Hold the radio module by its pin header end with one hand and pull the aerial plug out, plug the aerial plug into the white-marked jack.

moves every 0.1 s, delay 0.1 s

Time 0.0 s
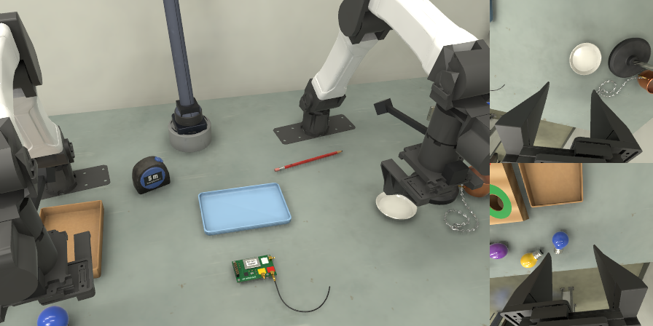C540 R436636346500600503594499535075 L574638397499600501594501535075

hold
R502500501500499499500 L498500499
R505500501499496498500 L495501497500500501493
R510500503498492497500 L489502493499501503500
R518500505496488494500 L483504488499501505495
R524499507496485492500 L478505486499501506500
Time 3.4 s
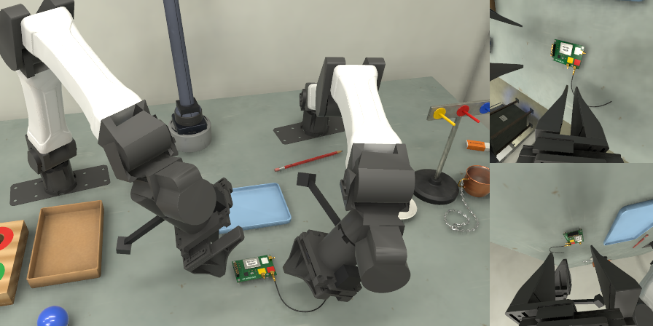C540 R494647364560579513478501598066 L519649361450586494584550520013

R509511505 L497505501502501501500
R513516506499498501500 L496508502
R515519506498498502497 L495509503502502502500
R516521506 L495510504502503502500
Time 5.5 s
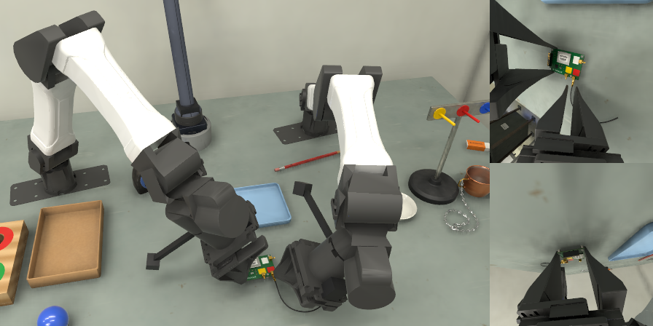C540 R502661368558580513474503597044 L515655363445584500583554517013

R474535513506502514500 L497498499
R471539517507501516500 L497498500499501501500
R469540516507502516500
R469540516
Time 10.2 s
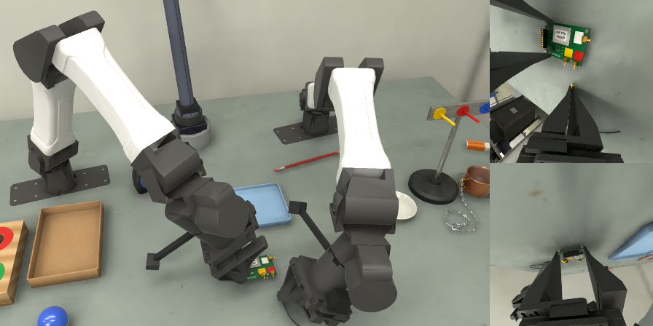C540 R502661368558580513474503597044 L517660355447583483581556517003

R470541516 L510491508500481506500
L509490509500481506500
L508489509500481507500
L507490509500482507500
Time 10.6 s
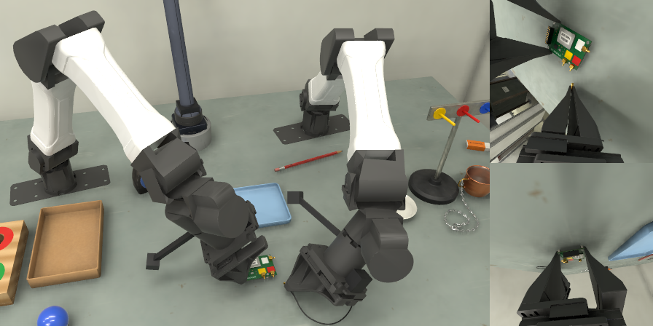C540 R502661368558580513474503597044 L521658359447579471570561537003

L508491509500481507500
L508491509500481507500
L507492510500481506500
L505494509499481505500
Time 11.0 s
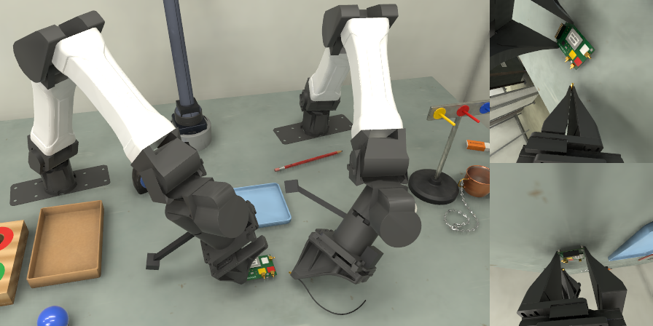C540 R502661368558580513474503597044 L524655363449575458552566554003

L503496510499481504500
L502498510499480502500
L501499509498479501500
L498499510498480501500
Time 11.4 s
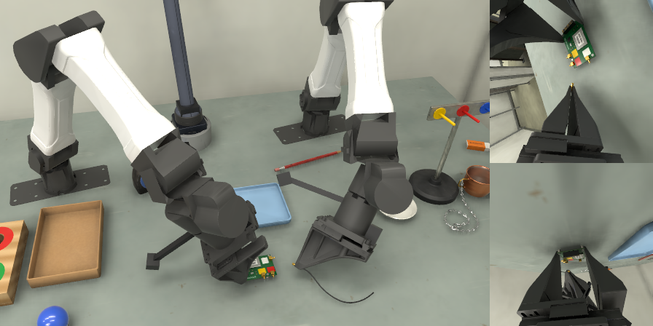C540 R502661368558580513474503597044 L525654367457572445533569565003

L496500511498481501500
L496500511498480500500
L497500512498480500500
L497500512498480501500
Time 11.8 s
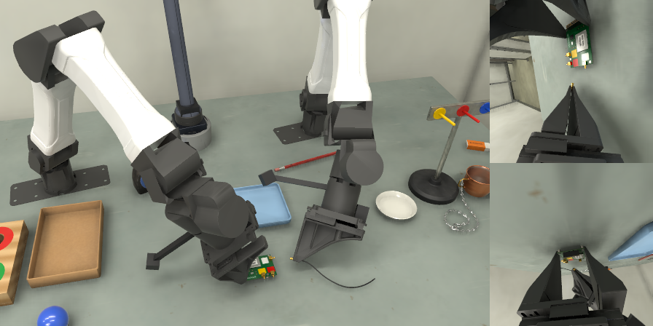C540 R502661368558580513474503597044 L524655371474571434513570570003

L498500511498480501500
L497500510497482501500
L497500509497484500500
L496501506498489500500
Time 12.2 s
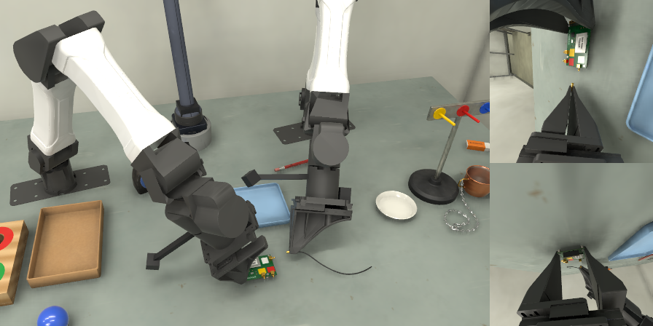C540 R502661368558580513474503597044 L522655376492569428494571570003

L494502503499493500500
L495502500
L496503499
hold
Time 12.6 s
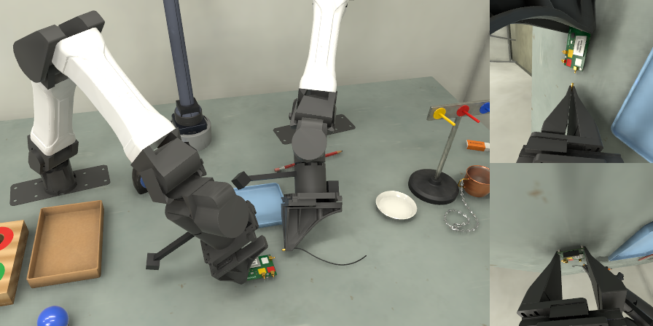C540 R502661368558580513474503597044 L521656377500568427486572568003

hold
L499502501
hold
hold
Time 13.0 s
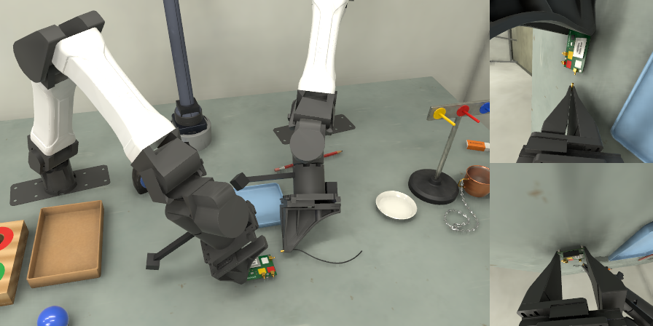C540 R502661368558580513474503597044 L520656377500568427486573567003

L498502498500499501500
L497501496499499501500
L496501496
L496501495499499500500
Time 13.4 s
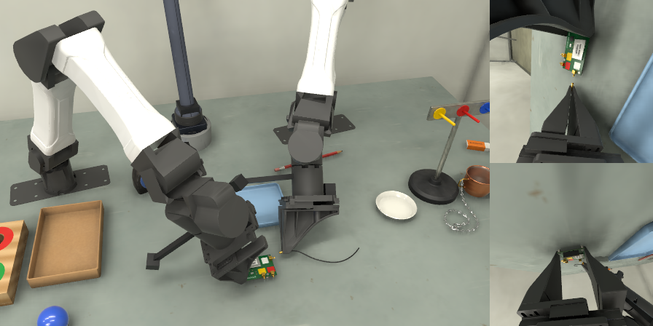C540 R502661368558580513474503597044 L519657376500568427485573567003

L496501495499498501500
L496501495
L497500495
L497500496
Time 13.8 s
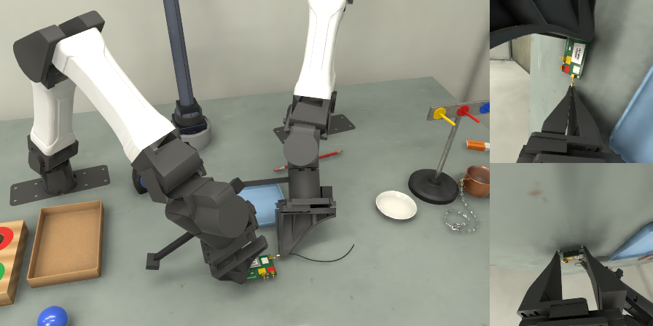C540 R502661368558580513474503597044 L518658375501568427484573567003

L497500497
L496500497
hold
hold
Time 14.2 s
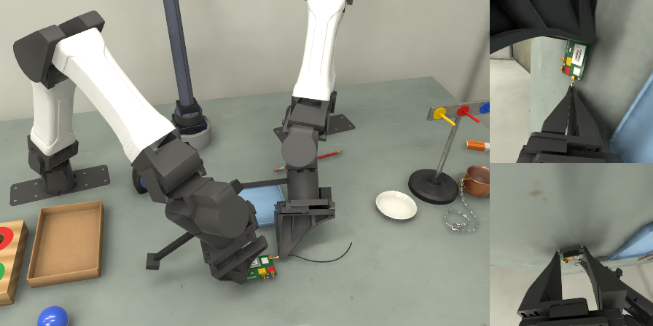C540 R502661368558580513474503597044 L518658375501568426484573566003

R480537517507500513500 L483493497497505504500
R489533518506499509500 L470486496495509508500
R495533519507498507500 L459480496494513511500
R500533522507497505500 L447474496492518515500
R505533524507495503500 L434466498490523518500
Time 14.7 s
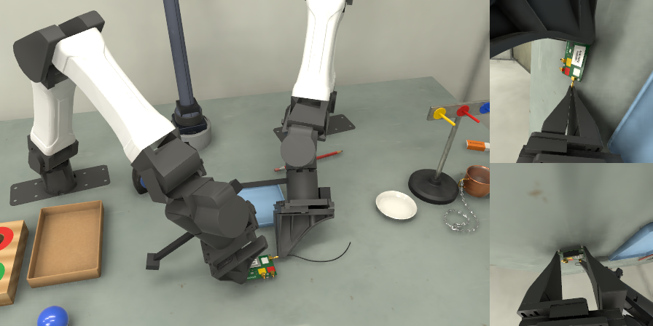C540 R503661369559580513474503596044 L517658375500567426484573566003

R510532526508494501500 L423457500488527521500
R517530528508493498500 L412449503486532524500
R524527529508491495500 L401441505485536526500
R528524530508490493500 L396437507484539528500
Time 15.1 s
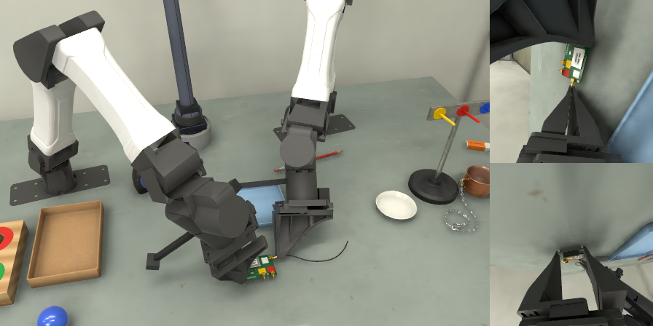C540 R503661369559580514473503596044 L515657375498566425484573566003

R529524530507491493500 L397437508484539528500
R522528529508493496500 L406443506485535526500
R514532527508494500500 L419452503487530523500
R507533524508496502500 L432461501489524519500
R501533521507497504500 L446470499491519515500
R496533518506498506500 L458478497493514511500
R492532515506499508500 L468484496495510508500
R491532515506500508500 L469484496495510508500
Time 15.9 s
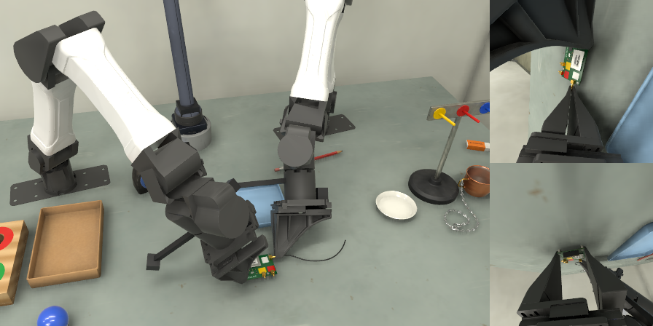C540 R503661369558580514473503596044 L515658375499567426484573566003

L469485496
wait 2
R481536515506501512500 L482491497497505505500
R472539514507502516500 L496498498499501501500
R465541514507503519500 L508504500501497497500
R461542515507504520500 L518509502503493494500
R461543516507504521500 L518510503503493494500
R461543516 L517510503
hold
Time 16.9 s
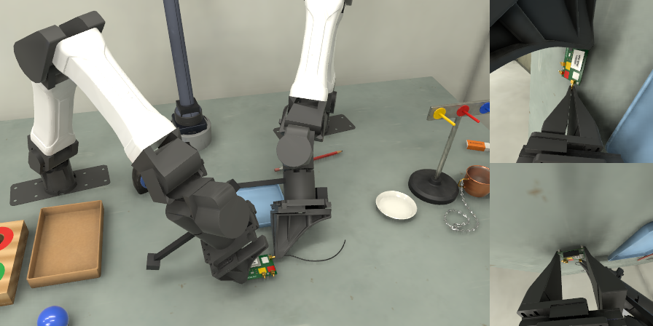C540 R502661368557581513474503597044 L517658375502568426483573566003

hold
R466541516507502518500 L506505501501498497500
R469539516507502517500 L498501500500501500518
R469539515507502516500 L497500500
L499501499500500500500
hold
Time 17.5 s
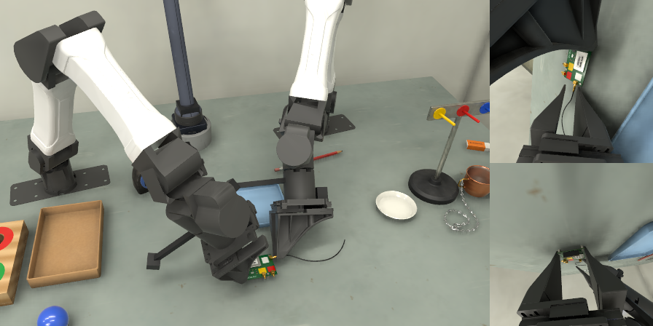C540 R503661368558580513474503596044 L516657374501566425483574565021

hold
R471537514507502516500
R473535513506502515500 L499503503
R477532512505502513500 L499501504
R480529509505502511500 L500500506
R484523507504501509500 L500497509
R489518506502501506516 L501493510500501500506
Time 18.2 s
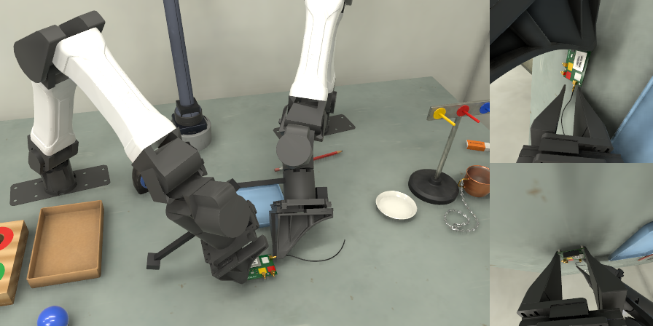C540 R503661368558580513474503597044 L516657375501567426483573566021

R493514505502500504500 L503488511
R495511502501501503500 L505485512500500500508
R498511500 L508481514
R497510497499501503503 L510478515501500500507
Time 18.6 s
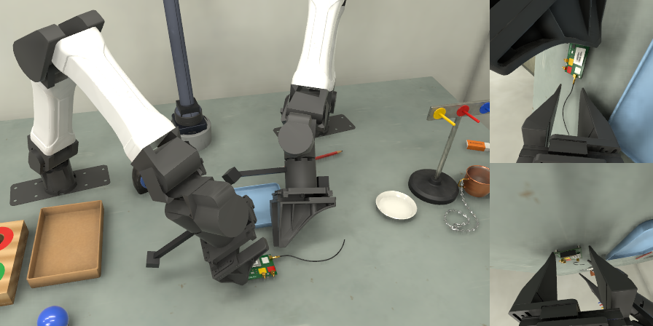C540 R503661370559580515474502596060 L517653378501567425483574565035

R497506497498500502500 L512477515
R497502497497500502503 L511479515501501500503
R495496495 L508483512
R493488494498500501504 L505487508
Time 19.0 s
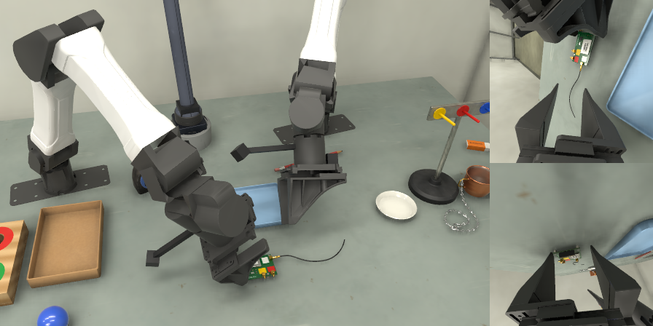C540 R502660369558580515474501597065 L522644384501567426483573566045

R488479492497501500500 L503492504
R483472489497501499504
R480469489 L500496499
R479471492 L500496499499500500500
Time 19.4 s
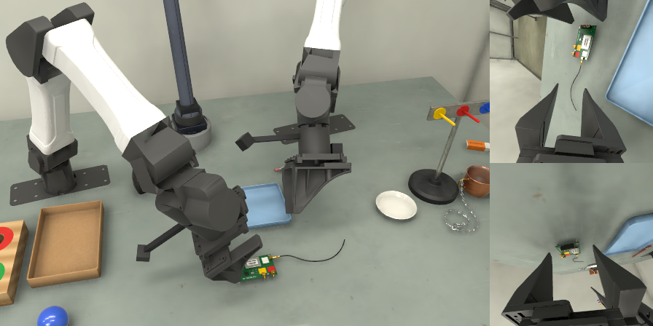C540 R498655368558580514474502597073 L523641386501568426483573567045

R484476496
R489483498
R494489498
hold
